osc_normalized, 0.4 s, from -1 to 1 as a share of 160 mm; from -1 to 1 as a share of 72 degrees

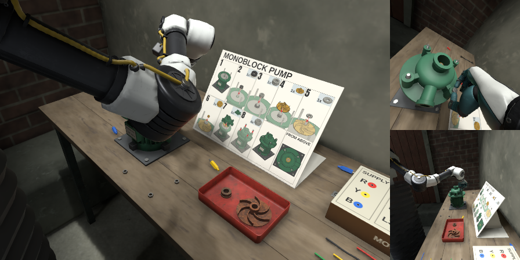R 483 -460 193, 1 7 -100, 91 40 4, 4, tips 18 33 106, 18 61 108, 7 43 74, -10 40 66, -21 39 59. Base. Camera -315 -439 592, 82 -9 -57, -12 -99 -1

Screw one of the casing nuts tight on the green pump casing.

[0.011, 0.007, -0.002, 0.001, -0.016, 0.119, 0.97, 0.000, 0.009, 0.000, 0.006, -0.012, -0.005, 0.000, 0.000, 0.000, 0.000, 0.000, -0.007, -0.002, 0.006, -0.007, 0.000, 0.000, 0.000]
